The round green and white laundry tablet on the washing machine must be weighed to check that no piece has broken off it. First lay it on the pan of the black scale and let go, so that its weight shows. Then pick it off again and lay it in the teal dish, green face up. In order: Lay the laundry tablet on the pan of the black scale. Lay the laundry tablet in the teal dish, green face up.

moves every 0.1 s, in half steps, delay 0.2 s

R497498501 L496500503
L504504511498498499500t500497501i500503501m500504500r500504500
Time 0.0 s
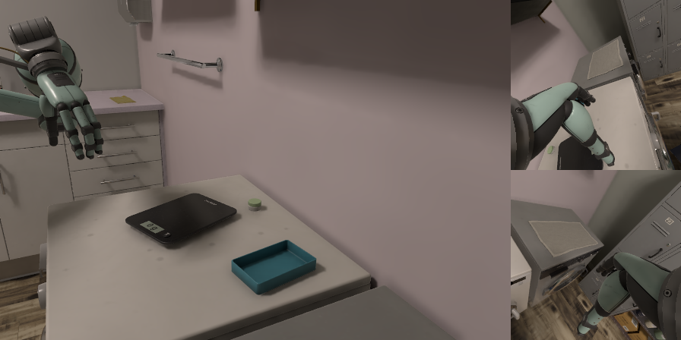C520 R383539317500600500576500435096t515488623i521606624m504606625r487607622e301492279 L414551422500600500424500565096t515512623i521394624m504394625r487393622e370551502

L512512524497494496500t500493501i500507501m500507500r500507500
L527524540495490493500t500490501i500510501m500510500r500510500
L544536556492486489500t500489500i500511500m500511500r500511500
L557544565491484487500t500489500i500510500m500511500r500511500
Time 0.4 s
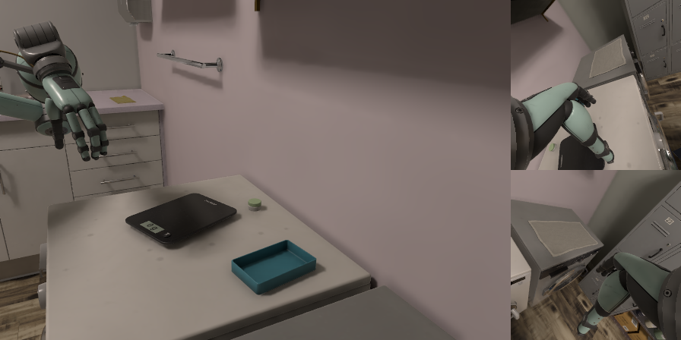C520 R383539317500600500576500435096t515488623i521606624m504606625r487607622e301492279 L416553424502600499422502563093t515507624i521400626m504399625r488398622e367554502

L565546566493482487500t500489500i500510500m500511500r500511500
L572544566493480487500t500494500i500510500m500511500r500511500
L577542561493480487500t500494500i500504500m500505500r500505500e491512495
L578540559494480490500t500495500i500504500m500505500r500504500
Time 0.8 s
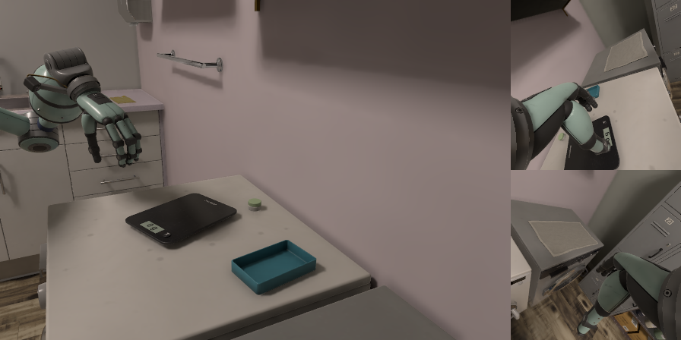C520 R383539317500600500576500435096t515488623i521606624m504606625r487607622e301492279 L432564439512599493415514551064t515493624i521414626m504414625r488414622e354567501

L579538556496480491500m500502500r500502500
L581536552495480493500t500494500i500505500m500503500
L585534550496480496500t500499500i500501500m500501500
L586532548497478496500t500497500i500502500m500501500
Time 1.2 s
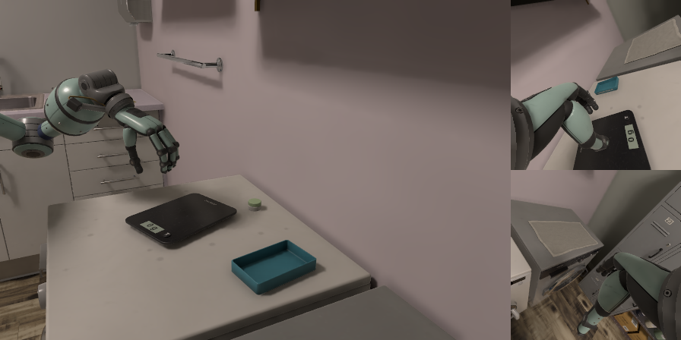C520 R383539317500600500576500435096t515488623i521606624m504606625r487607622e301492279 L449572450519598491409521537055t515488624i521419626m504418625r488418622e353569499

L588532547498476499500t500501500i500499500m500499500
L591530546499476502500
L593528542500476504500
L592528540501474507500
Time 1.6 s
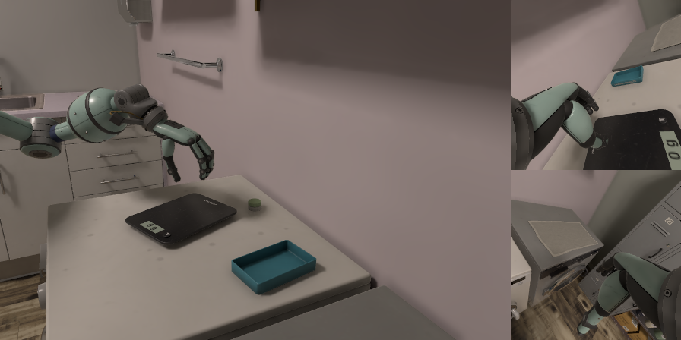C520 R383539317500600500576500435096t515488623i521606624m504606625r487607622e301492279 L469580460520598492405521521053t515487624i521419626m504419625r488418622e362567497

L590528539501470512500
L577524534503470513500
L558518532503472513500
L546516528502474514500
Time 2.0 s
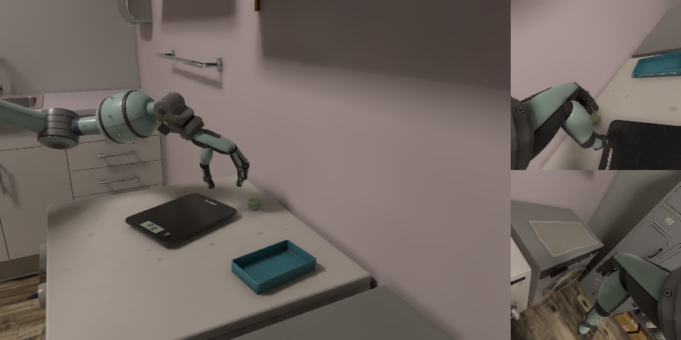C520 R383539317500600500576500435096t515488623i521606624m504606625r487607622e301492279 L486586467513599496401514504054t515487624i521419626m504418625r488418622e374560493

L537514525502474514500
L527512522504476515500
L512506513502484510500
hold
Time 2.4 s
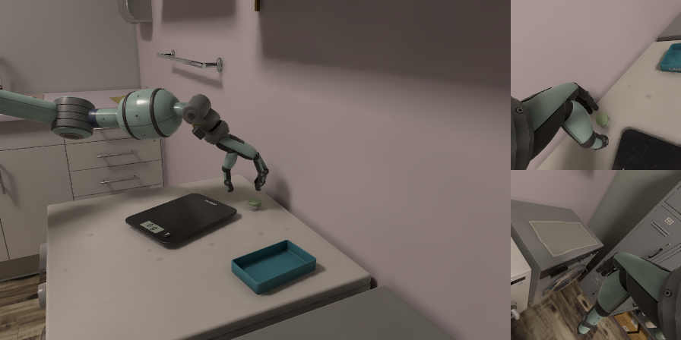C520 R383539317500600500576500435096t515488623i521606624m504606625r487607622e301492279 L496591472502600499401502486054t515487624i521419626m504418625r488418622e387552487

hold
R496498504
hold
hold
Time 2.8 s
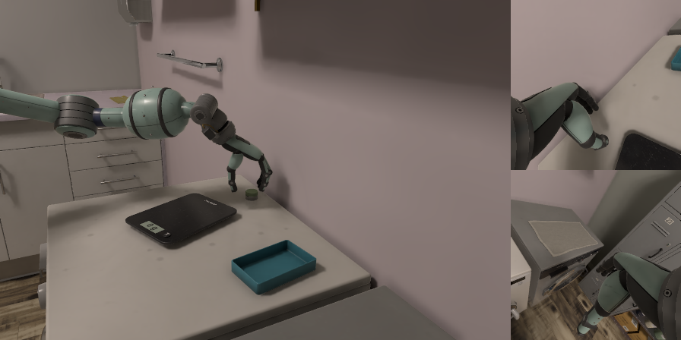C520 R383539317500600500576500435096t515488623i521606624m504606625r487607622e301492279 L498591473500600500402500481054t515487624i521419626m504418625r488418622e391550483

L487500516
L478500531
L469500549
L464502558
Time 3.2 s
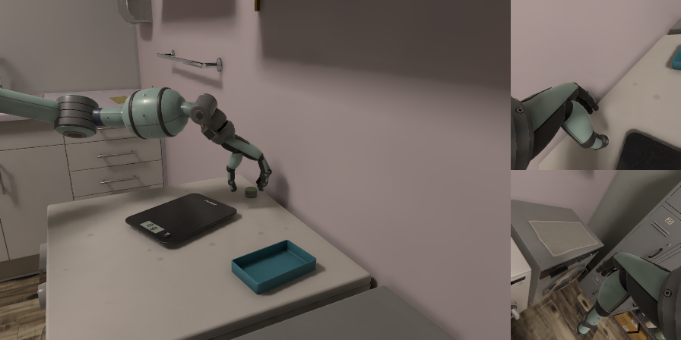C520 R383539317500600500576500435096t515488623i521606624m504606625r487607622e301492279 L497591475500600500402500481054t515487624i521419626m504418625r488418622e389550485

L467500553
L475500537
L484500519
hold
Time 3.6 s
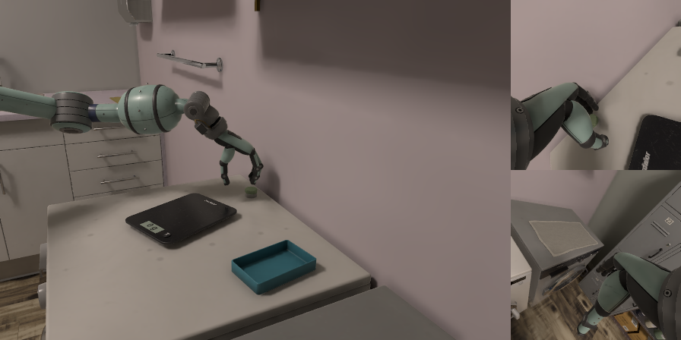C520 R383539318500600500576500435096t515488623i521606624m504606625r487607622e301492279 L492591485500600500402500481054t515487624i521419626m504418625r488418622e385549490

hold
hold
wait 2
L490498502
hold
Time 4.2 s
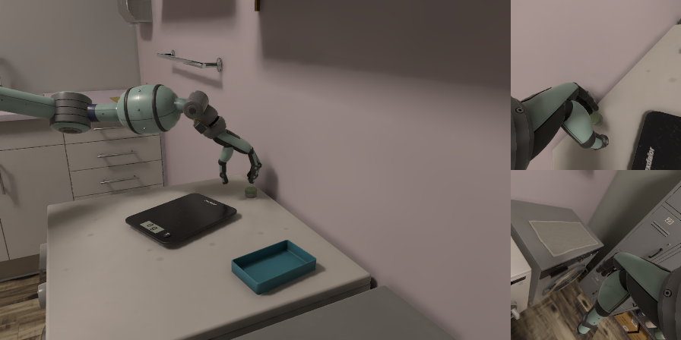C520 R383539317500600500576500435096t515488623i521606624m504606625r487607622e301492279 L492591486500600500402500481054t515487624i521419626m504418625r488418622e384549491

hold
hold
L494500504499488497500r500503500
L496500507496476494500t500495500i500503500m500502500e513500488
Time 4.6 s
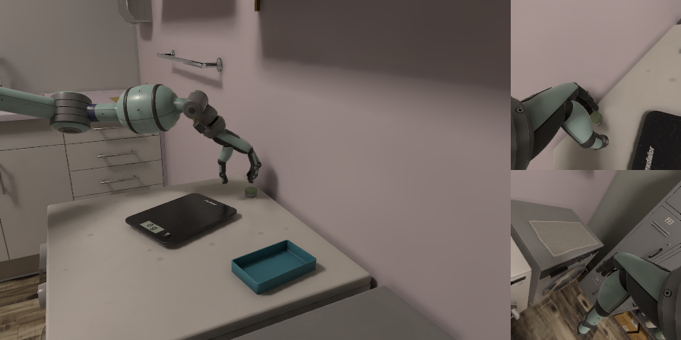C520 R383539317500600500576500435096t515488623i521606624m504606625r487607622e301492279 L491591486500600500402500481054t515487624i521419626m504418625r488418622e384549492

L500500509497468492500t500499500i500501500r500501500
L503500513497464492500t500497500i500502500m500501500r500501500
L506502514496462491500t500501500m500502500
L509504518496462491500
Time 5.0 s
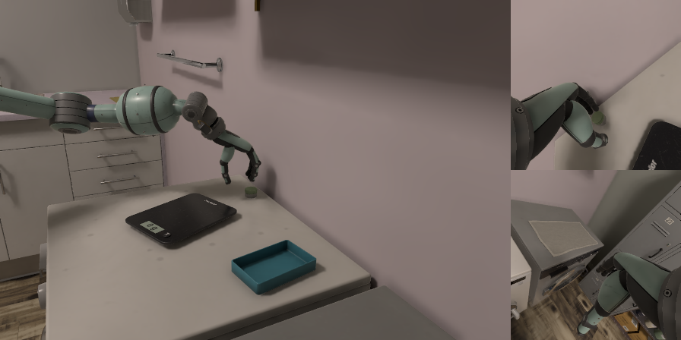C520 R383539317500600500576500435096t515488623i521606624m504606625r487607622e301492279 L493591488505600498408504461050t515485624i521421626m504420625r488420622e384550491

L510506516496462491500
L509508518497462492500
L508510515497462492500
L506512514496464491500
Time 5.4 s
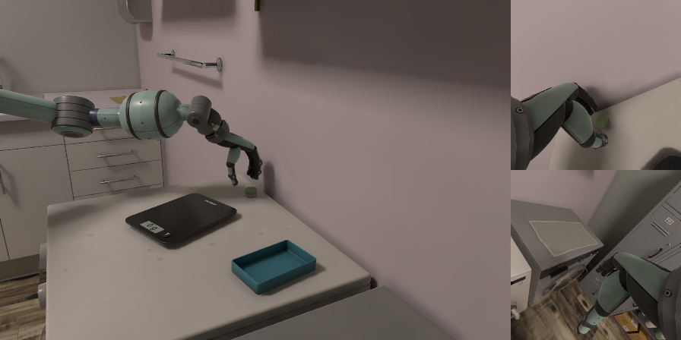C520 R383539317500600500576500435096t515488623i521606624m504606625r487607622e301492279 L496592490511599497421507439050t515485624i521421626m504421625r488421622e386551488

L504514511496466491500
L500518509496472494500
L497520505500482496500
L492520503
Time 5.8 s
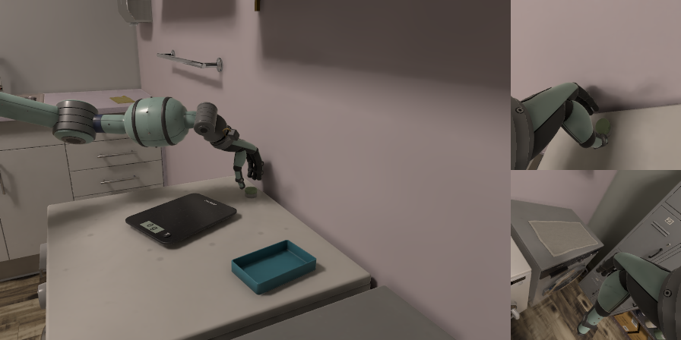C520 R383539317500600500576500435096t515488623i521606624m504606625r487607622e301492279 L499595493517599498440508421050t515486624i521421626m504421625r488421622e390553482

L492518503
L492516503
L493514501
L492512503
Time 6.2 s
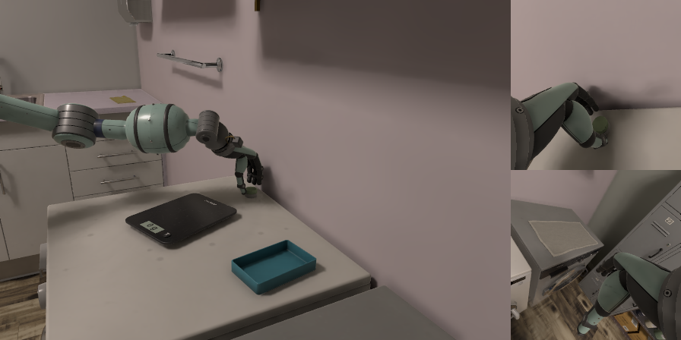C520 R383539317500600500576500435096t515488623i521606624m504606625r487607622e301492279 L500599493518598499444509418050t515486624i521421626m504421625r488421622e392555479

L492508503
L493506501
hold
hold
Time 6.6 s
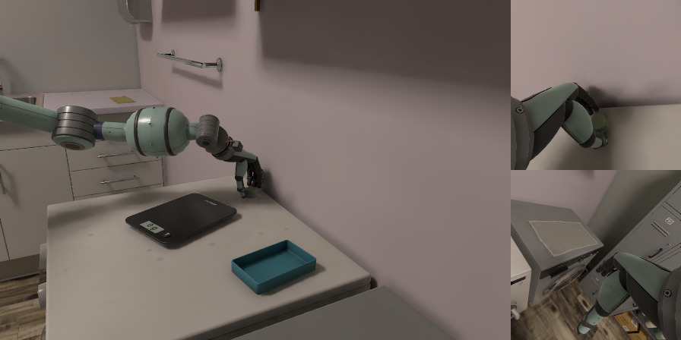C520 R383539317500600500576500435096t515488623i521606624m504606625r487607622e301492279 L500601493518598499444509418050t515486624i521421626m504421625r488421622e391556478

hold
Lt500497500i500504500m500504500r500504500
Lt500493500i500507500m500507500r500507500
Lt500490500i500510500m500510500r500510500
Lt500489500i500511500m500511500r500511500
Lt500490500i500506500m500505500r500505500
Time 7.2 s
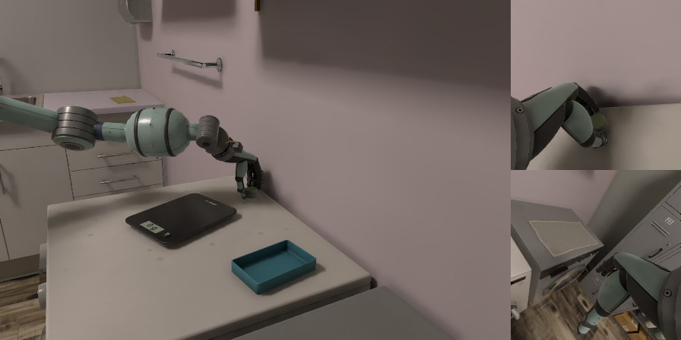C520 R383539317500600500576500435096t515488623i521606624m504606625r487607622e301492279 L500602493518598499444509418044t515483624i521424626m504425625r488424622e392556478

Lt500501500i500501500m500505500r500505500
L492500503t500496499i500504499m500501499r500505500
Lt501491497i500507498m500503498
Lt501487497i500508498
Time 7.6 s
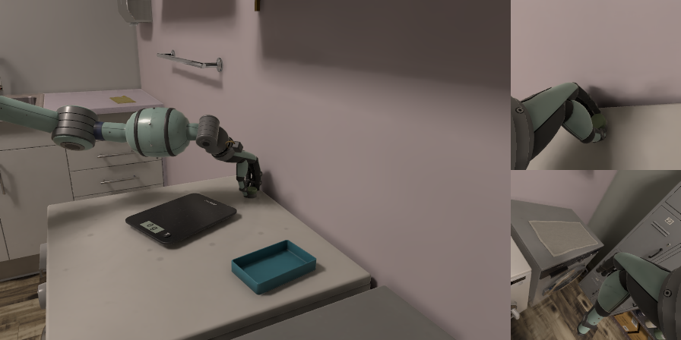C520 R383539317500600500576500435096t515488623i521606624m504606625r487607622e301492279 L500602493518598499444509418030t515477625i521431626m504433626r488434622e392556478

Lt500490498i500506499
Lt500490498i499507499m500503500r500501500
Lt501489498
Li499508498
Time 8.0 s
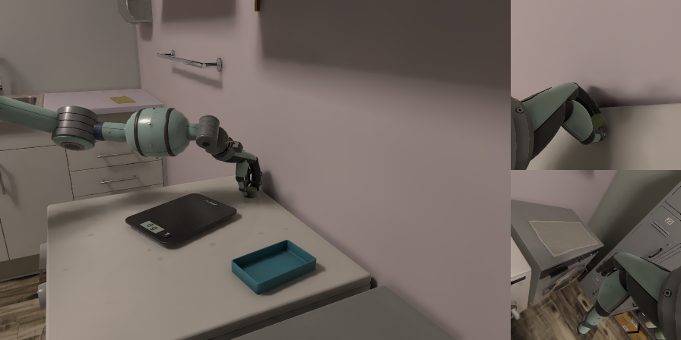C520 R383539317500600500576500435096t515488623i521606624m504606625r487607622e301492279 L500602493518598499444509418028t515475624i521432626m504433625r488438622e392556478

Lm500504499
hold
L493490501t501488498
L491474500497502501500t501488497i500508498
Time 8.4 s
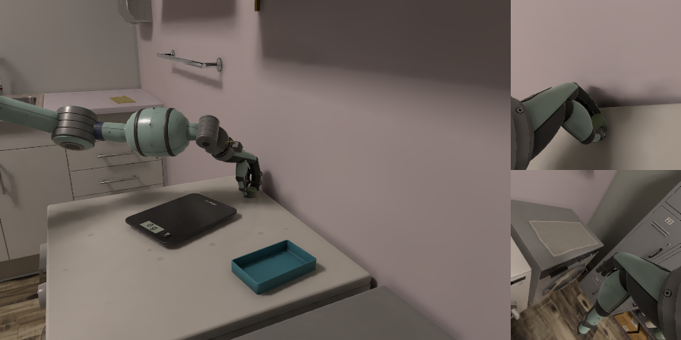C520 R383539317500600500576500435096t515488623i521606624m504606625r487607622e301492279 L500602493518598499444509418028t515475624i521433626m504433626r488439622e391556478

L483452494498508499500t501487497
L468434484500512500500
L451436464500516500500
L434456444497518501500t501486496i499509497e465526520
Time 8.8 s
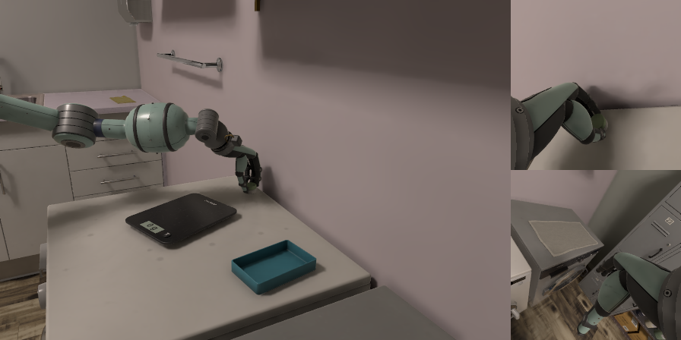C520 R383539317500600500576500435096t515488623i521606624m504606625r487607622e301492279 L498595491518598498441509420027t515475624i521433626m504433626r488439622e389554483

L422480434497520501500
L415494428499520502500m501504498
L416500426499520502500
L416502426499520502500
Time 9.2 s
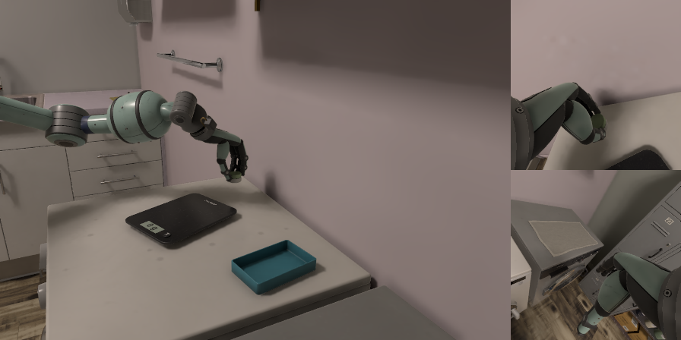C520 R383539317500600500576500435096t515488623i521606624m504606625r487607622e301492280 L485586480518598495431509429027t515475624i521433625m504433626r488439622e377561490

L417506429497520501500e470528503
L422514432497520501500e472524502
L438524446499518502500e479520498
L461530467499516502500e488516494
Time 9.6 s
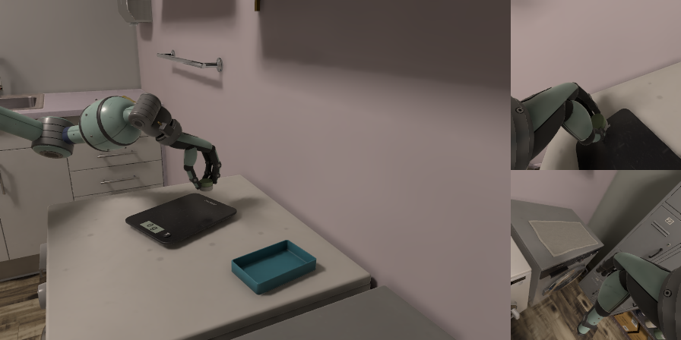C520 R383539317500600500576500435096t515488623i521606624m504606625r487607622e301492280 L470586467517598493422509438027t515475624i521433625m504433625r488439622e369567492

L481528484499512502500e498508495
hold
hold
L497498501
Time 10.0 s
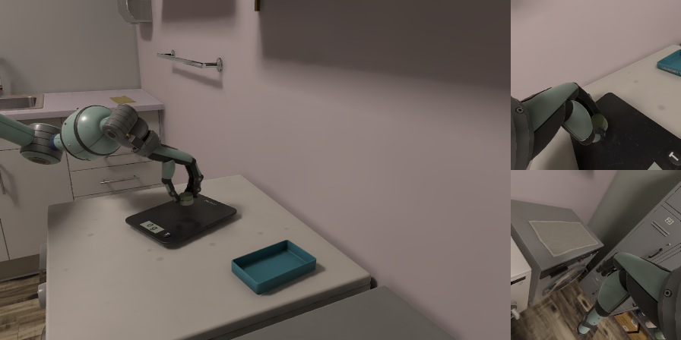C520 R383539317500600500576500435096t515488623i521606624m504606625r487607622e301492279 L461592458516598491415509448027t515475624i521433625m504433625r488439622e362571493

hold
L497504501
L497512501
L496518503
L496518503
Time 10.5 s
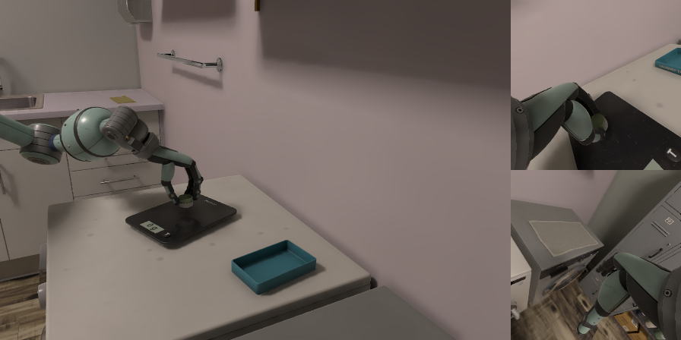C520 R383539317500600500576500435096t515488623i521606624m504606625r487607622e301492279 L461593458515598491415509448027t515475624i521433625m504433625r488439622e362571493

L497514501
L497512501
hold
L497502501
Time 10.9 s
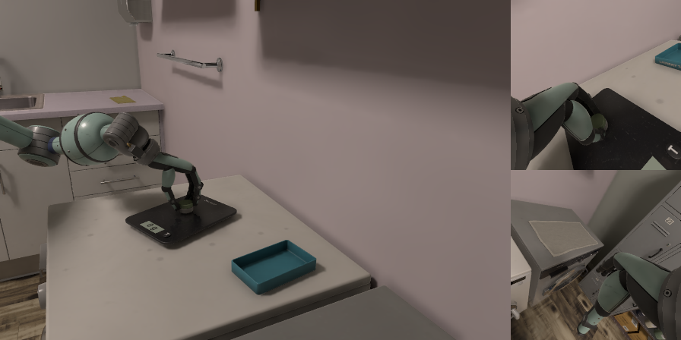C520 R383539317500600500576500435096t515488623i521606624m504606625r487607622e301492279 L461597458515598491415509447027t515475624i521433625m504433625r488439622e361573493

hold
hold
L497502501t501493499i500505499m500502500
Lt499500500i500501500m500501500
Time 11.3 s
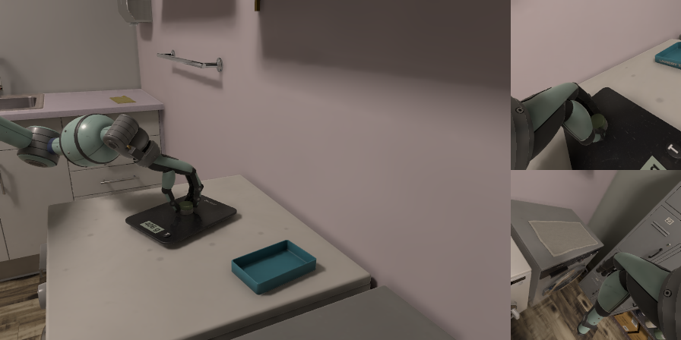C520 R383539317500600500576500435096t515488623i521606624m504606625r487607622e301492279 L461597458515598491415509447027t515475624i521433625m504433625r488439622e361573493

Lt500501500i500499500m500499500r500499500
hold
L496500503t500501500i500499500m500498500r500498500
L496496503i500499500r500498500
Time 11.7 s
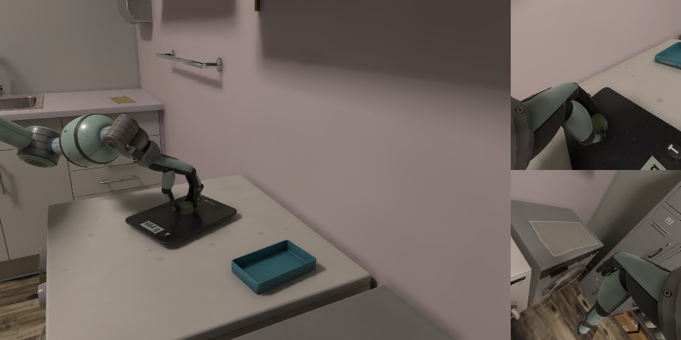C520 R383539317500600500576500435096t515488623i521606624m504606625r487607622e301492279 L461597458515598491415509447030t515477624i521432625m504433625r488439622e361573493

L497486501t500505500i500494500m500494500r500494500
L496476500t500508500i500491500m500491500r500490500
L492464498t500509500i500490500m500490500r500484500
L487458495t500506500m500493500r500487500
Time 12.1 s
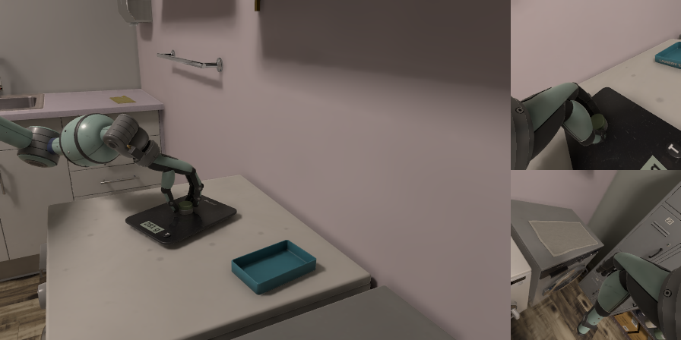C520 R383539317500600500576500435096t515488623i521606624m504606625r487607622e301492279 L460596458515598491415509448036t515479624i521428625m504429625r488434622e361572493

L486462493e525484499
L485474495e521486499
L490486497r500499500e520490496
hold
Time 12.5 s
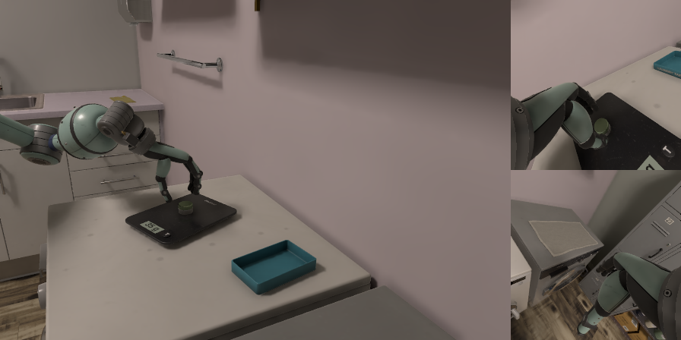C520 R383539317500600500576500435096t515488623i521606624m504606625r487607622e301492279 L458588457516598491415509448052t515487624i521420625m504420625r488420622e362570494

hold
L497500501
L499502502
L508514506504500506500
L517530511508500515500
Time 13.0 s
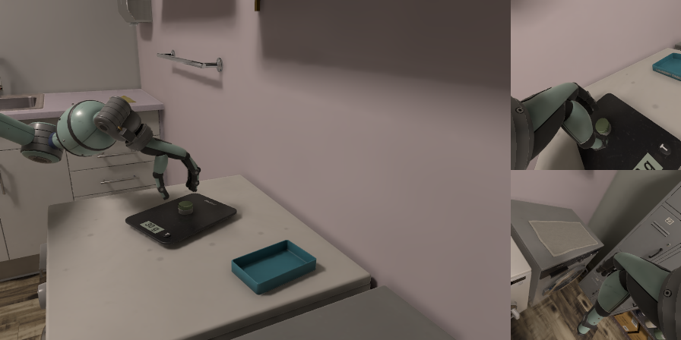C520 R383539317500600500576500435096t515488623i521606624m504606625r487607622e301492279 L458587456515598491415509448053t515487624i521420625m504420625r488420622e362570494

L515538510510500521500
L508536506511500519500
L501526503507500513500
L496516503
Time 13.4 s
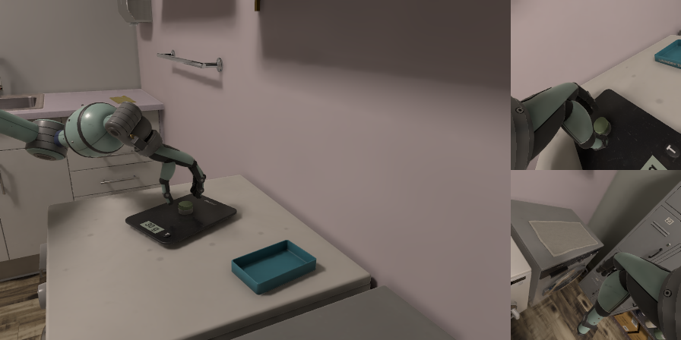C520 R383539317500600500576500435096t515488623i521606624m504606625r487607622e301492279 L460593458506600496415503448053t515487624i521420625m504420625r488420622e367568493

hold
L495502502500500500500
L497500501
hold
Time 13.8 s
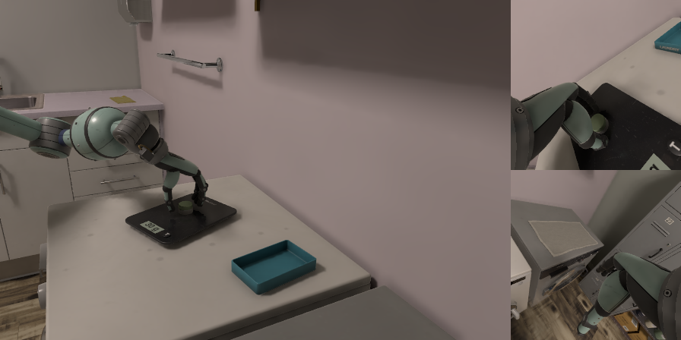C520 R383539317500600500576500435096t515488623i521606624m504606625r487607622e301492279 L461597458501600500415500448053t515487624i521420625m504420625r488420622e369566492

Lt500498500i500502500m500502500r500502500
Lt500494500i500505500m500505500r500505500
Lt500491500i500509500m500508500r500509500
Lt500489500i500511500m500510500r500511500
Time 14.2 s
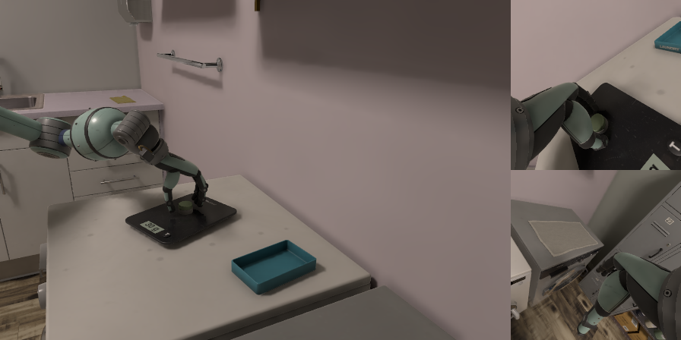C520 R383539317500600500576500435096t515488623i521606624m504606625r487607622e301492279 L461597458500600500415500448051t515486624i521421625m504421625r488420622e369566492

Lt500489500i500511500m500511500r500511500
Lt500491500i500505500m500505500r500505500
Lt500502500i500501500m500505500r500505500
Lt501498499i500504499m500501499r500505500
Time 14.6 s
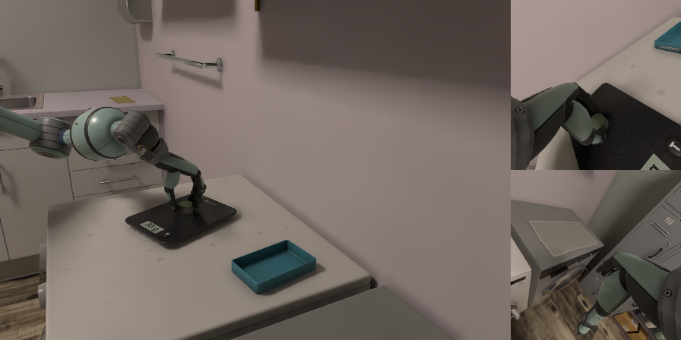C520 R383539317500600500576500435096t515488623i521606624m504606625r487607622e301492279 L461597458500600500415500448029t515476625i521432626m504432625r488433622e369566492

Lt501492498i500507498m500503499
Lt501486497i500508498
hold
Lt501487497m500503499r500501500
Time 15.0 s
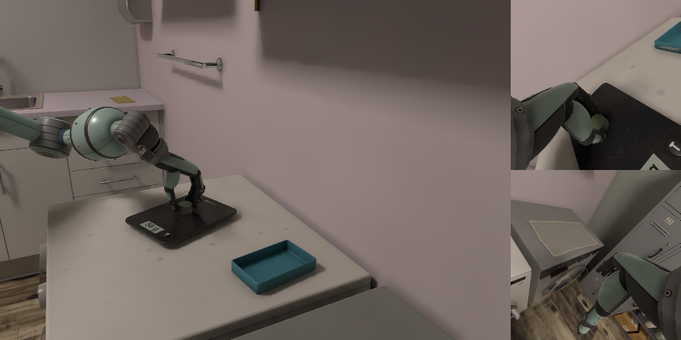C520 R383539317500600500576500435096t515488623i521606624m504606625r487607622e301492279 L461597458500600500415500448028t515476624i521433625m504433625r488438622e369566492

Li499508498m500504499
hold
hold
L498480499
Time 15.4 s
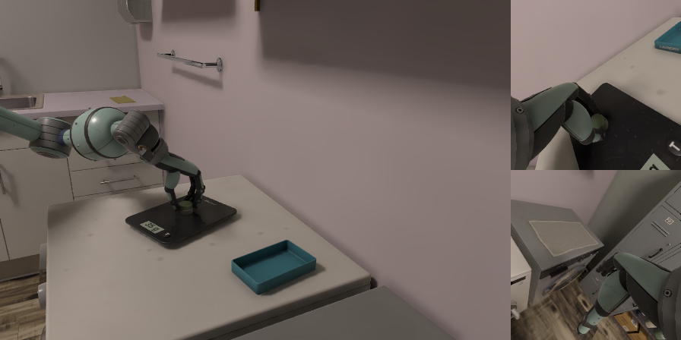C520 R383539317500600500576500435096t515488623i521606624m504606625r487607622e301492279 L461597458500600500415500448027t515475624i521433625m504433625r488439622e369566492

L506462492500502500500e538476490
L526450471500506500500e562462480
L543452450499508502500
L558464438498510499500
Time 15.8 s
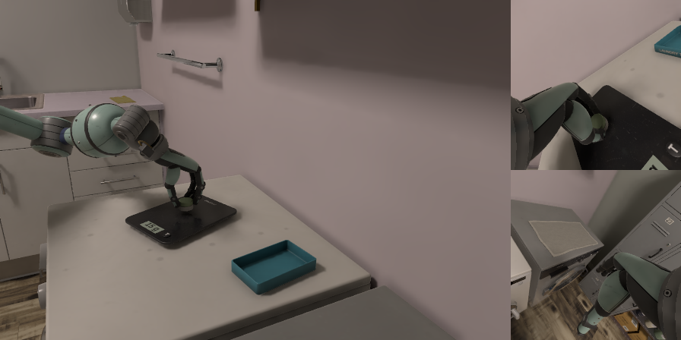C520 R383539317500600500576500435096t515488623i521606624m504606625r487607622e301492279 L462592457500600500414500449027t515475624i521433625m504433625r488439622e374563492

L566484432498510499500t501486497i499509498
L569496425500512500500
L572498420500514500500
L574498416499514497500m500505498
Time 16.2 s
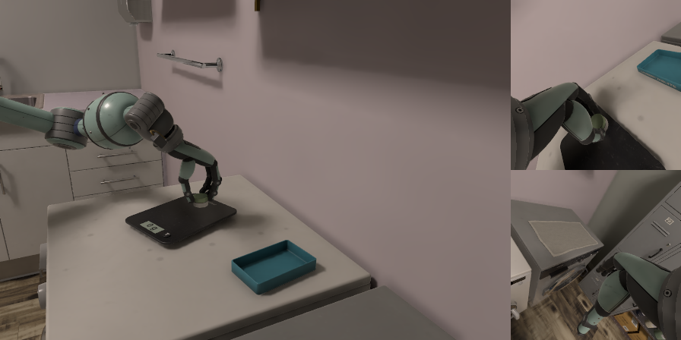C520 R383539317500600500576500435096t515488623i521606624m504606625r487607622e301492279 L475587442499600500411499455027t515475624i521433626m504433625r488439622e389557481

L575498414499514497500
L573498414498516499500
L573500414498516499500
L568504418499514497500
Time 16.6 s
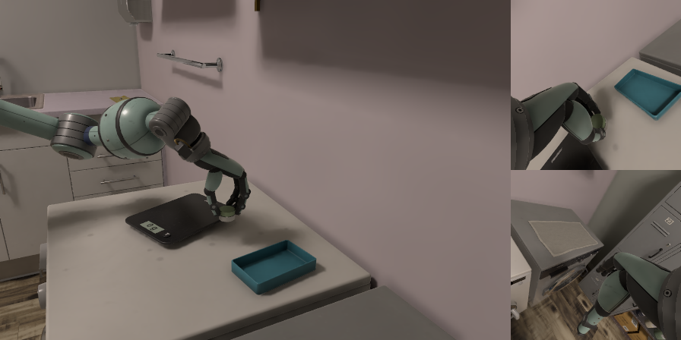C520 R383539317500600500576500435096t515488623i521606624m504606625r487607622e301492279 L492587425499600500407499464027t515475624i521433626m504433625r488439622e400557459

L561508423499512497500
L542516438501512498500
L523524460501510498500
L507522481
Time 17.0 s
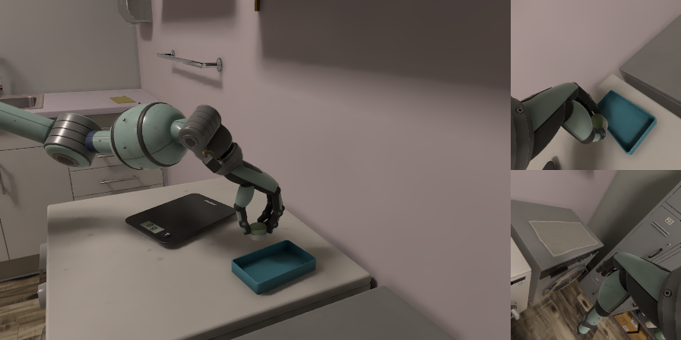C520 R383539317500600500576500435096t515488623i521606624m504606625r487607622e301492279 L507588408499600499404499472027t515475624i521433626m504433625r488439622e407551438

L497510496498504499500
hold
hold
L495514497
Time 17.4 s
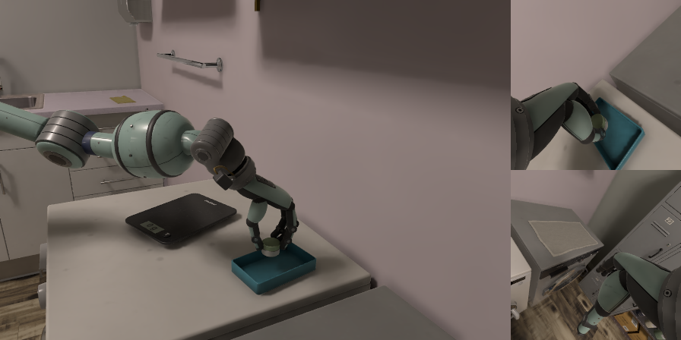C520 R383539317500600500576500435096t515488623i521606624m504606625r487607622e301492279 L509591404499600500403499476027t515475624i521433626m504433625r488439622e408550435

L496530496
L495538497
L492534503
L489524504501498498500
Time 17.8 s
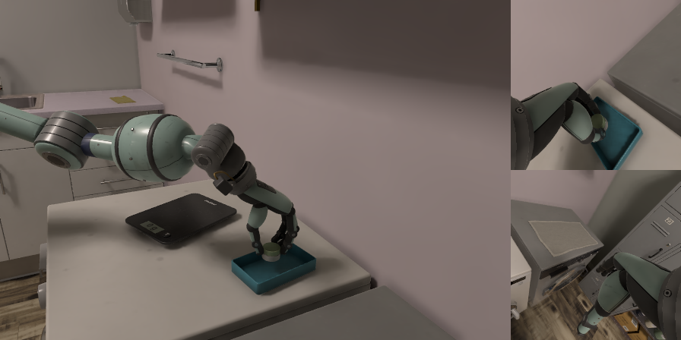C520 R383539317500600500576500435096t515488623i521606624m504606625r487607622e301492279 L510595403499600500403499477027t515475624i521433626m504433625r488439622e408551432

L489514504
L490506502
hold
hold
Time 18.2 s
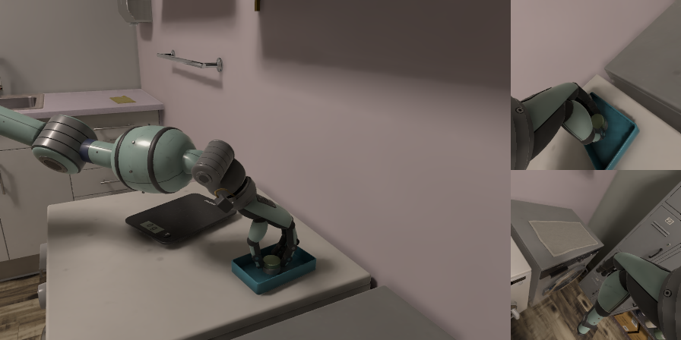C520 R383539317500600500576500435096t515488623i521606624m504606625r487607622e301492279 L510600403500600500403500476027t515475624i521433626m504433625r488439622e407552432

hold
Lt500493498i500505499m500502499
L489502504t500499500i500500501m500500501
Lt500501500i500499500m500499500r500499500
L491500504
L491498504t500501500i500499499m500499499r500498500
L489494504t500501500m500499500r500498500
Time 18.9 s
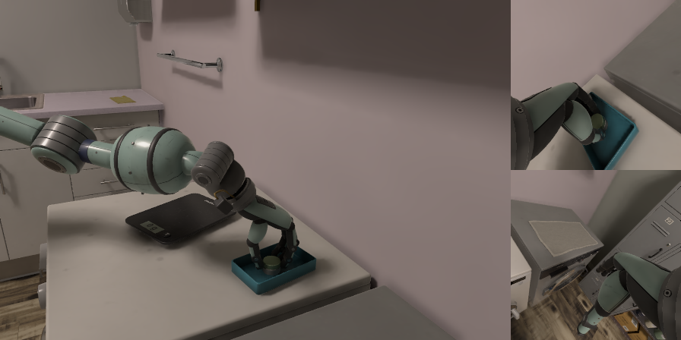C520 R383539317500600500576500435096t515488623i521606624m504606625r487607622e301492279 L510601403500600500403500476030t515476624i521431626m503432626r488439622e407552431

L489482504t500505500i500494500m500494500r500494500
L491466504t500508500i500492500m500492500r500490500
L487446503t500510500i500490500m500489500r500484500
L484428501t500510500i500490500m501489500
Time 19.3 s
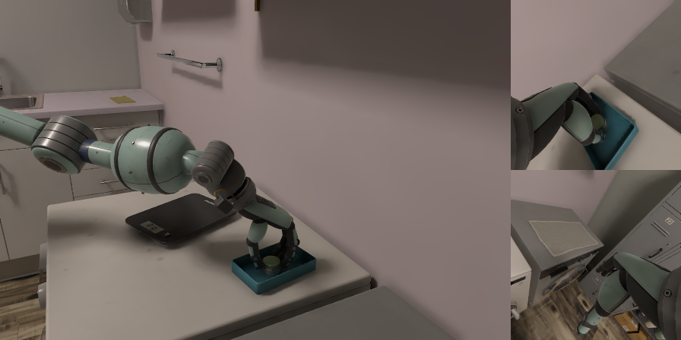C520 R383539317500600500576500435096t515488623i521606624m504606625r487607622e301492279 L510599403500600500403500476036t515479624i521428626m503429625r488435622e407551432

L476418499i500492500r500488500
L466414496r500492500
L459424493m500498500r500495500e506482501
L455436491
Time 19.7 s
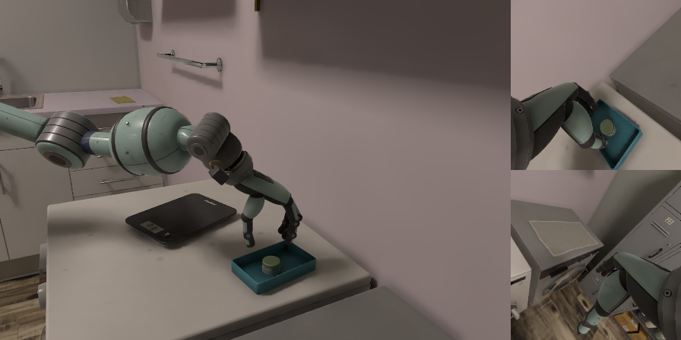C520 R383539317500600500576500435096t515488623i521606624m504606625r487607622e301492279 L508586403500600500403500476057t514489624i521418626m504417625r488420622e408550435

L461454494
L469472495
L481488497
L491496500
